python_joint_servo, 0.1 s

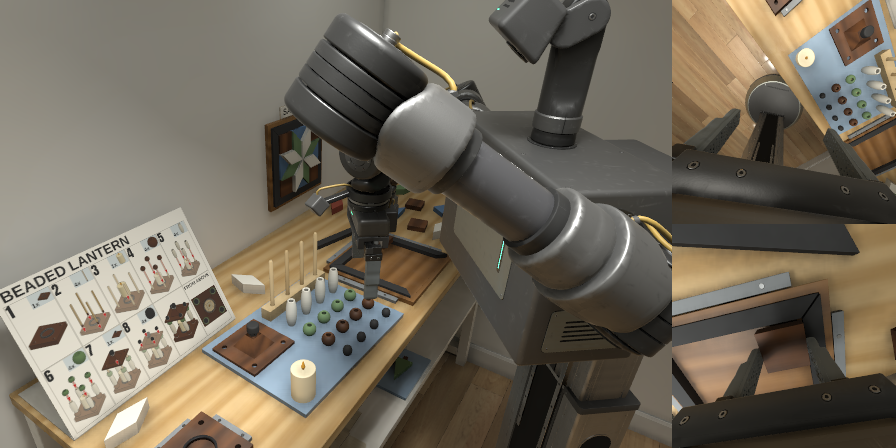R joints 90 113 -123 110 -58 -11 -57, 140 -635 44, 0 0 -100, -64 -77 0, 58. L joints 124 -3 -92 124 -67 26 -138, 316 -19 333, 0 0 -100, 0 -100 0, 110. Torso joints 785. Base. Camera 457 646 779, -12 -87 -47, -99 12 3
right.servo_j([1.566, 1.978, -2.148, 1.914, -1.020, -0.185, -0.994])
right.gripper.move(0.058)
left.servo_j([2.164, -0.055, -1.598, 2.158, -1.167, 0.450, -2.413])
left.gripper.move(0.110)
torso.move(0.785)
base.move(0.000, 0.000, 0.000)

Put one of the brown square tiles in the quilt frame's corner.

right.servo_j([1.572, 1.964, -2.187, 1.901, -0.985, -0.190, -0.998])
right.gripper.move(0.048)
